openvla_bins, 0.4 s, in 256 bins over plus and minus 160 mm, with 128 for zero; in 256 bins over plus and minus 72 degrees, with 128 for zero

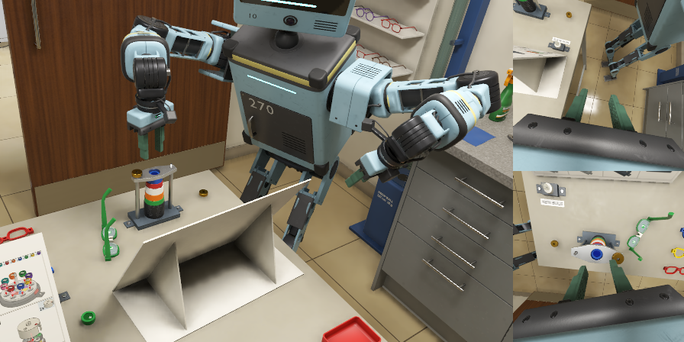R -263 -52 1270, -9 82 56, -58 41 -70, 40. L 246 20 1229, -41 44 80, 81 -24 54, 40. Base. Camera 888, 12 -83 -54

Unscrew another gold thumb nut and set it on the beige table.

107 138 112 124 169 156 93 128 128 128 128 128 128 93 128 128 128
